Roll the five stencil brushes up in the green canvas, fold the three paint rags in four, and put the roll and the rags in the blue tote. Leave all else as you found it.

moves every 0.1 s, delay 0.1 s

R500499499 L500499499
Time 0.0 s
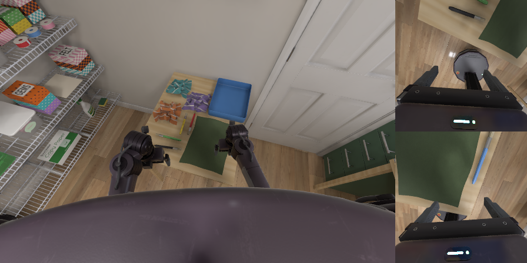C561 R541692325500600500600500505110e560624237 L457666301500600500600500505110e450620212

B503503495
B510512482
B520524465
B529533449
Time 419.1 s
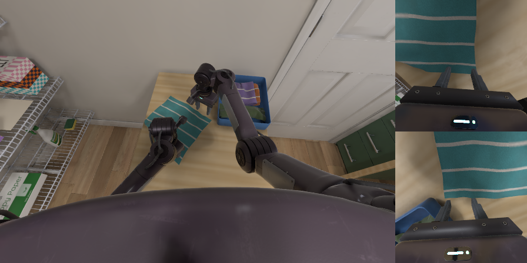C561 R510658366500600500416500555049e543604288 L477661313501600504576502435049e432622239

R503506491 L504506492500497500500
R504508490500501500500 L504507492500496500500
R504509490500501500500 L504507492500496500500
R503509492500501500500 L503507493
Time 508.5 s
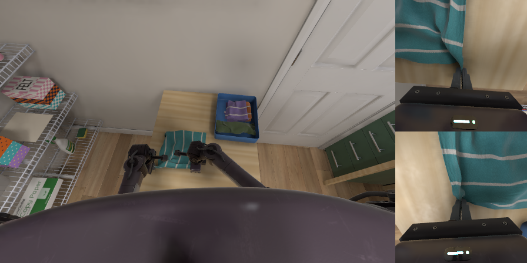C561 R502705311500600501509499600003e563623253 L445705309500600502491502400002e449623221

R501505499502500500500 L500500498506500499500
R501505499 L500500498506500500500
R501504499501500500500 L500500499505500500500
R500504499 L500500499504500500500
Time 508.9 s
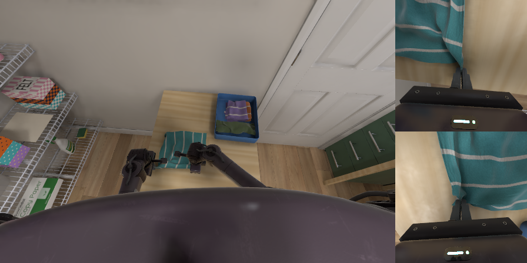C561 R502706311501600503509497600003e564622254 L445706309501599512491512401002e450622217

R500504499
hold
hold
hold
R501503495500500500540 L499500497
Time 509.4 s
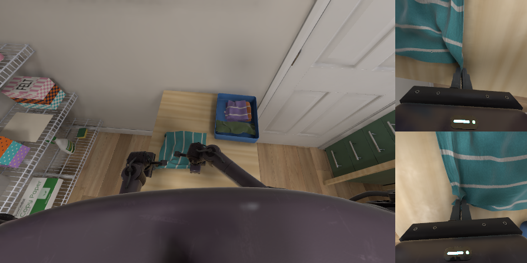C561 R502706311501600503509497600003e564622254 L445706309501599514491514401002e450621216

R501503491500500500540 L499500494
R501504487500500500540 L498499490e506498493
R501503484500500500540 L498499488e506498492
R501500488500500500533 L500499490e502498494
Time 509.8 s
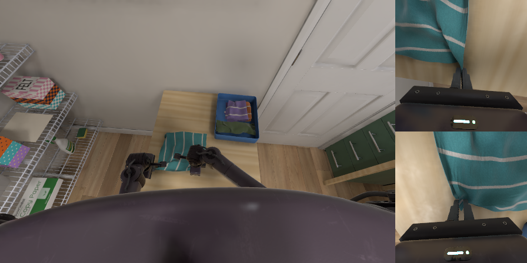C561 R502707307501600503509497600025e566623251 L444706306501599514491514401002e452620213

R501501491 L499499494500500500500e500499497
hold
hold
hold
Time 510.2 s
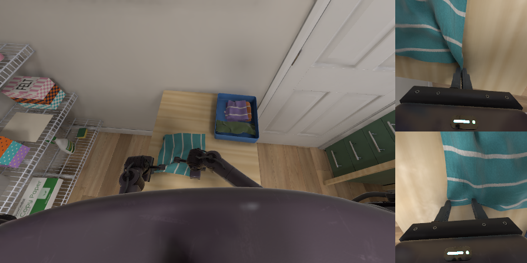C561 R502707305501600503509497600050e567623250 L444706304501599514491514401002e452620212

hold
hold
L500499499503500500500
L500499498505500499500
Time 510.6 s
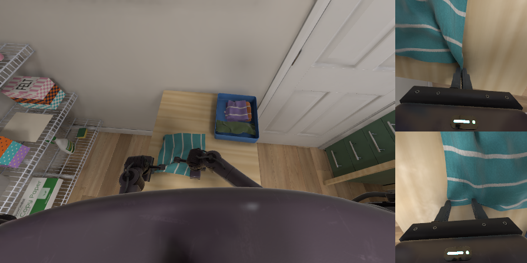C561 R502707305501600503509497600050e567623250 L444706304502599516491516402002e452620211

L501499497509500499500
L501499497513500499500
L500499497515500499500
L500499498516500498500
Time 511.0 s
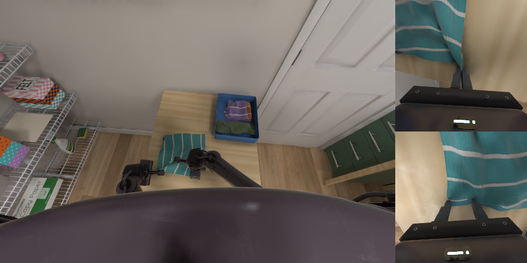C561 R502707305501600503509497600050e567623250 L444705303503594534491535407002e455617204

L500498498515500498500
L500498497514500499500
L500499497511500499500e505494491
L500500498507500499500
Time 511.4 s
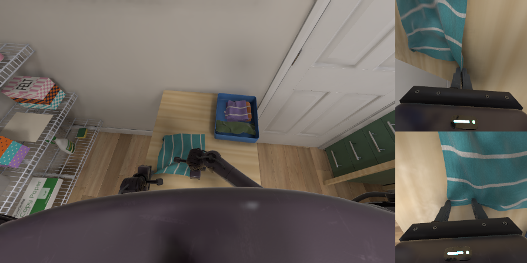C561 R502707305501600503509497600050e567623251 L444705302505586551492551415002e457613198

hold
L500499499501500500500
hold
hold
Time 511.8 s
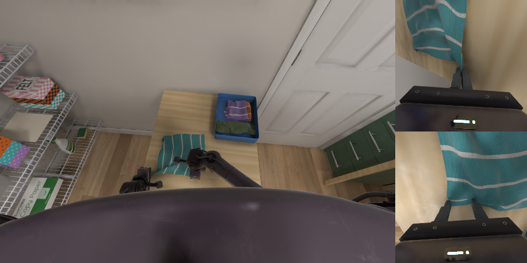C561 R502707305501600503509497600050e567623251 L444705302505585552493553415002e458613197

hold
L501500500500500500528
hold
L500499499
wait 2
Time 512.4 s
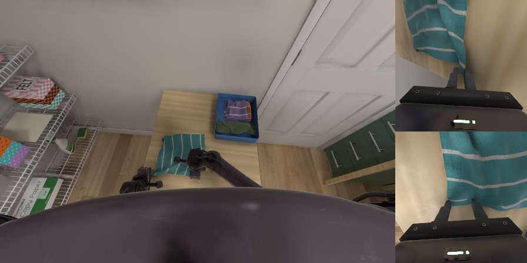C561 R501707305501600503509497600050e566623251 L444704303505584553492554416027e457613198

hold
hold
L500503494
L500502494
L500501493
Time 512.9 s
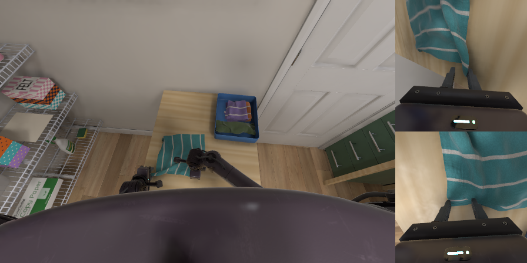C561 R501707305501600503509497600050e566623250 L444704303505584554492554416029e457613197

L500500493
L500498490498500500500
L500496485497500500500
L501494488496500501500
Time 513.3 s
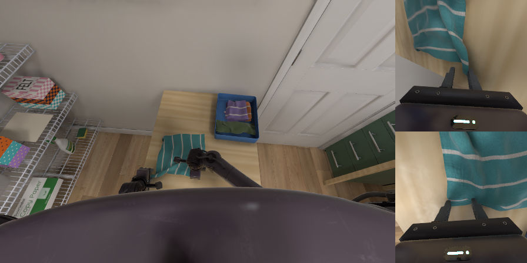C561 R502707305501600503509497600050e567623251 L444703299505586551493551414030e458611194

L501492494495500501500
L501487499494500501500
L501483501492500501500
L502484502492500500500
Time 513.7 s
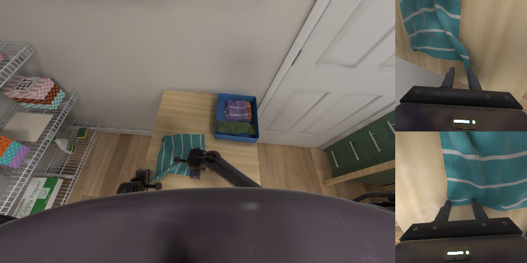C561 R502707305501600503509497600050e567623251 L444699298504590544492544411030e458611194

L501488502494500500500
L501493501e502502503
L500497500499500501500e503501502
L500499499e501500501
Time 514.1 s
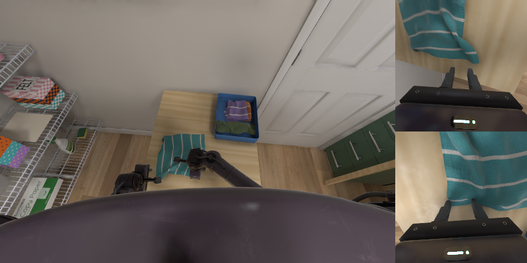C561 R502707305501600503509497600050e567623250 L444695298504593537492538408030e458611195

L501499499500500500500e500500501
hold
L500500500500500500529
R501498500 L501499503499500500500
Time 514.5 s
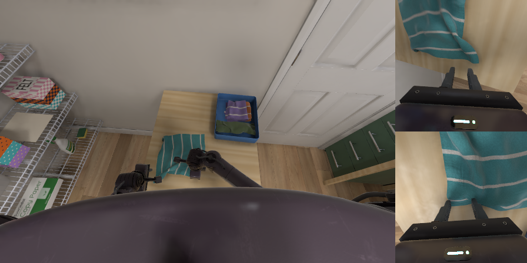C561 R502707305501600503509497600050e566623251 L444695299504593537492537407030e458611195

R501495500 L502497507497500500500
R501490502 L504495513494500501500
R501487502 L506494518492500501500
R501486503499500501500 L506493522491500501500
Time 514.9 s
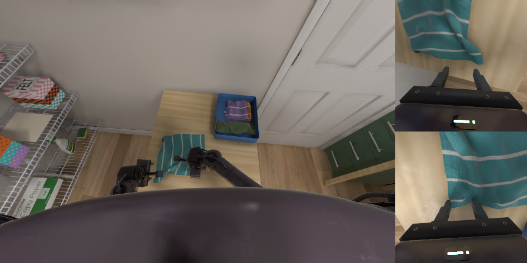C561 R502703306501600503509497600050e567623249 L446693305503596528491528404059e455615202

R501486504 L506493523490500501500
R502488505 L506495522491500501500
R503491506 L506498519492500501500
R504494512499500500500 L506501518493500501500
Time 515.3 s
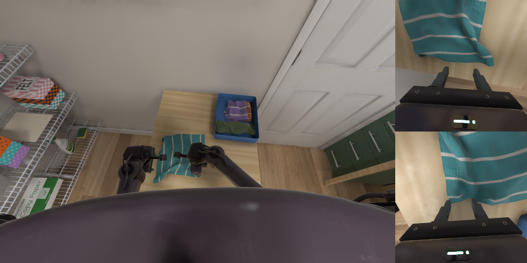C561 R503698308500600502509498600050e565623247 L448691314502599516491516402059e450621216

R506495519 L506503518493500500500
R508496526 L505505518494500500500
R509497529 L506506518494500501500
R509497529499500500500 L505506517494500501500
